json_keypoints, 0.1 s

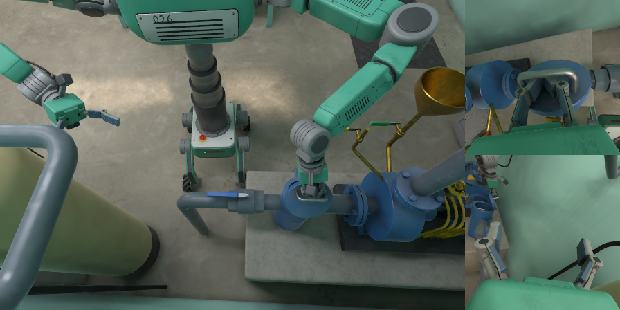R 480 -208 1053, 65 76 -7, 72 -58 38, 116. L 581 352 829, 41 19 -89, 3 -98 -19, 0. Base. Camera 807 138 1553, -46 -3 -89, 2 100 -4
{"right": {"points": [402.4, -299.1, 1061.3, 431.2, -168.7, 1026.7, 529.1, -247.4, 1078.8]}, "left": {"points": [532.2, 329.1, 935.7, 581.7, 341.7, 826.6, 581.2, 361.4, 830.5]}, "base": [0.0, 0.0, 0.000]}

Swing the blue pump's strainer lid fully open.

{"right": {"points": [402.6, -299.3, 1061.4, 431.2, -168.9, 1026.8, 529.3, -247.5, 1078.8]}, "left": {"points": [582.4, 325.4, 946.8, 614.9, 339.3, 831.6, 615.0, 359.3, 835.9]}, "base": [0.0, 0.2, 0.000]}
